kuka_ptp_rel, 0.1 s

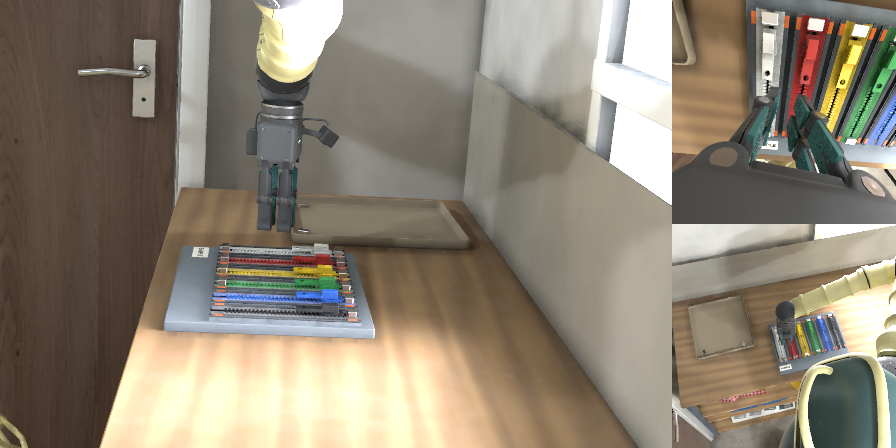R joints 65 69 84 123 66 71 -78, 534 -327 84, 0 0 -100, -69 -73 0, 21. Torso joints 831. Base. Camera -389 -1676 509, 59 77 -26, 80 -59 6

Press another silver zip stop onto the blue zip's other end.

PTP_REL {A1 -0.07, A2 -2.85, A3 1.11, A4 -2.58, A5 0.92, A6 0.43, A7 1.92}
SET_torso({t1 1.8})
